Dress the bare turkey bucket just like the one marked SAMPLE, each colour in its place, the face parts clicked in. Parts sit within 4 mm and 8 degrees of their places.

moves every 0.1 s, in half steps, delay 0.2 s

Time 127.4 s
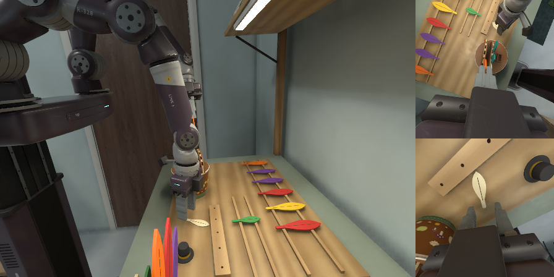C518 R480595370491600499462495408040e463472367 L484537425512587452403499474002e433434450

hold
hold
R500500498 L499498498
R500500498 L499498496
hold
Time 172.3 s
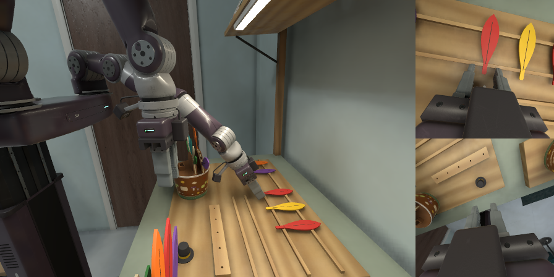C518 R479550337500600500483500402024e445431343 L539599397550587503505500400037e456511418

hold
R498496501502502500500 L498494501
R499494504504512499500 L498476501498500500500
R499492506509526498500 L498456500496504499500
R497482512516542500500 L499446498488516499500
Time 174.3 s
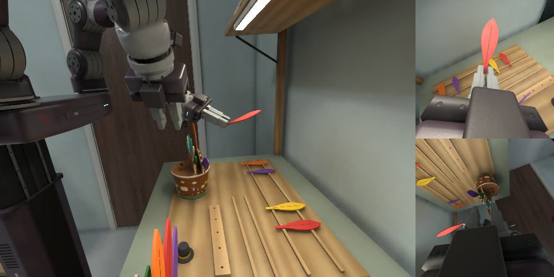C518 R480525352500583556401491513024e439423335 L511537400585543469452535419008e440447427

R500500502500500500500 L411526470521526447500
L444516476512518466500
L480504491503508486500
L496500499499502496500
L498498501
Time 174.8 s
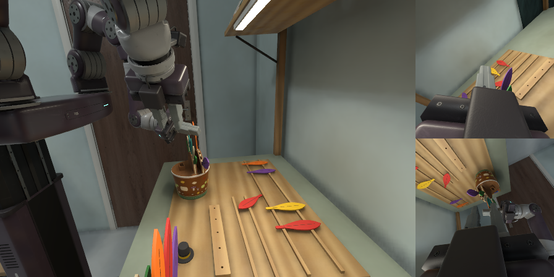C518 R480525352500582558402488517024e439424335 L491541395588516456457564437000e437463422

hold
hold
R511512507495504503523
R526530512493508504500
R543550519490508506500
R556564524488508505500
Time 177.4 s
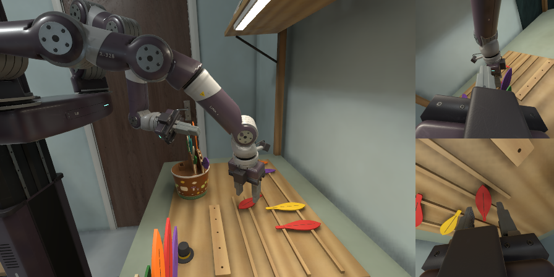C518 R528593383509598520424494564047e471490364 L491541395588515456457564436000e437464422

R500522500
R500528500
R500526502
R499518504
R499510504
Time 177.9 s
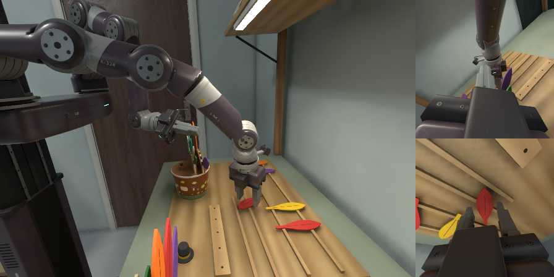C518 R528597383509598520424494564047e470496364 L491541395588515456457564436000e437464422

hold
hold
R496498499498500500460
R498498500498500500460
R498498501500500500462
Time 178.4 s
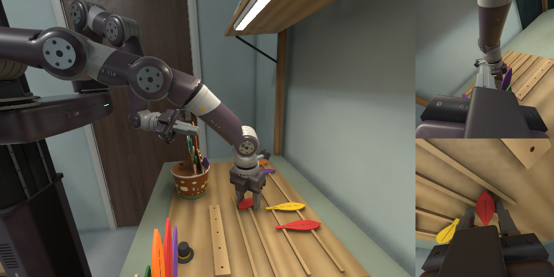C518 R528600384509598520424494564047e470500364 L491541395588515456457564436000e437464422

hold
R498496500
R498486500
R498476500
R496470499
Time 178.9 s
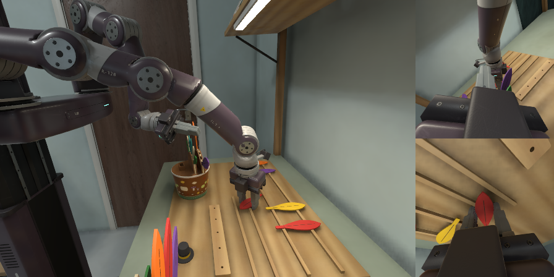C518 R528600384509598520424494564035e470500364 L491541395588515456457564436000e437464422

R494472499
R496480499
hold
hold
hold
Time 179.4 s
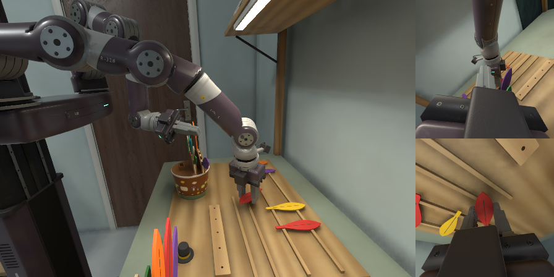C518 R528594383509598520424494564035e471493364 L491541395588515456457564436000e437464422

R493496494498488500500
R483494484498474500500
R463486464498456500500
R445480445498444500500
R431476438498440500500
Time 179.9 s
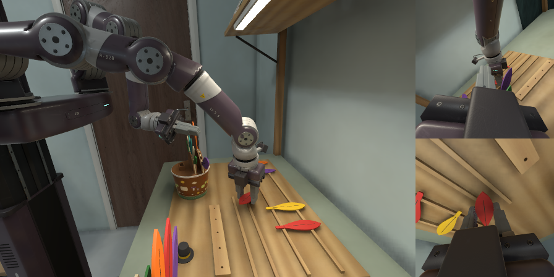C518 R526594381507598519416495554035e471491364 L491541395588515456457564436000e437464422

R420476439500438500500
R416478449502436500500
R414482456502434500500
R416488465504436501500
R418496474506436501500
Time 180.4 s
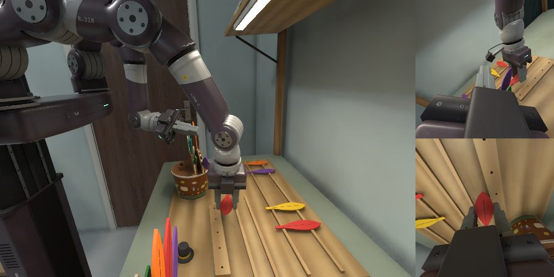C518 R507589366497598520400497500035e470475355 L491541395588515456457564436000e437464422

R422506481508436500500
R427516486508436500500
R438528493511438498500
R451538498511442498500
R471542499508460500500
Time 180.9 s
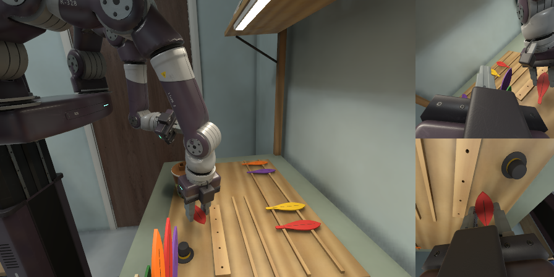C518 R487590360486597521418500443035e467470350 L491541395588515456457564436000e437464422

R487540501504480501500
R498524501
hold
R498498501500500498500
hold
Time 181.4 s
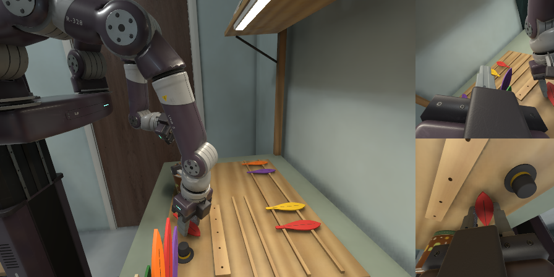C518 R482600360480595522434503425035e468480349 L491541395588515456457564436000e437464422

hold
hold
R500500500
R498502500
R498502501
R498502501
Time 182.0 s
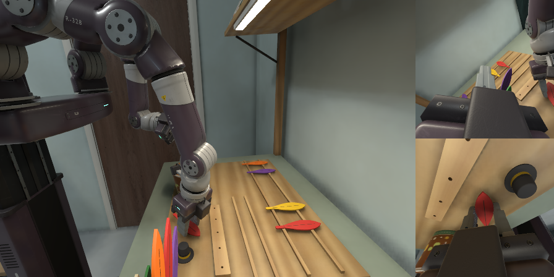C518 R482600360480595522434504425035e468480349 L491541395588515456457564436000e437464422

R500502502
R498502500
R498502500
R498498501
hold
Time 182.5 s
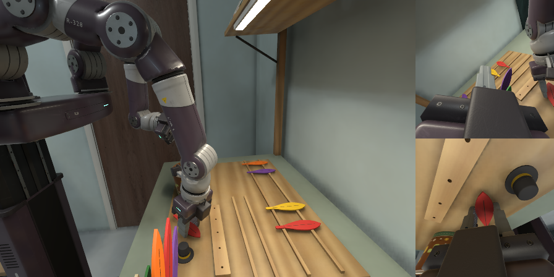C518 R482601360480596522434504425035e468481349 L491541395588515456457564436000e437464422

hold
hold
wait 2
R498498500500500500512
hold
R498498501 L498498500500500502540
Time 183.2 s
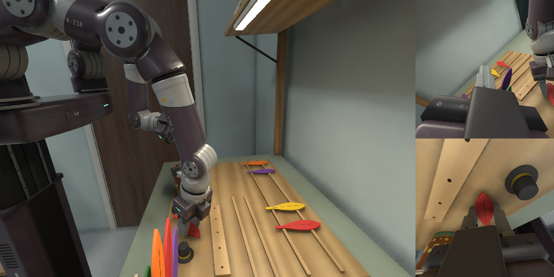C518 R482600360480596522434504425037e468481349 L491541395588515456457564436000e437464422

R498480501 L493502494500502510500
R499456498499496498500 L485508484501504521500
R496432481496482493500 L471522466504506536500
R493416463495466488500 L459540449507510549500
R489408454493456488500 L451558447509510556500
